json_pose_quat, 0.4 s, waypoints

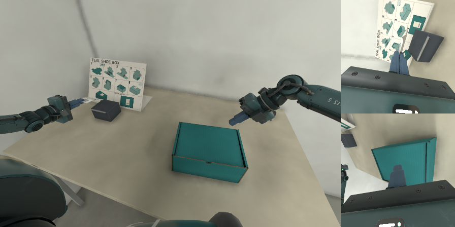R 570 -67 195, 0 57 -82, 16 -81 -56, 0. L 494 628 184, 98 0 -19, -19 -1 -98, 0. Base. Head 19 39. Camera 110 29 562, 73 26 -63, 33 -94 0
{"right": {"position": [0.570, -0.067, 0.195], "rotation": [0.298, -0.951, -0.075, -0.022], "gripper": 0.000}, "left": {"position": [0.494, 0.628, 0.184], "rotation": [0.447, -0.549, 0.544, -0.451], "gripper": 0.000}, "base": [0.000, 0.000, 0.000], "head": [0.340, 0.680]}

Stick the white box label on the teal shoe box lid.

{"right": {"position": [0.575, -0.075, 0.195], "rotation": [0.297, -0.952, -0.071, -0.023], "gripper": 0.001}, "left": {"position": [0.506, 0.622, 0.185], "rotation": [0.445, -0.546, 0.547, -0.453]}, "base": [-0.004, 0.002, 0.007]}
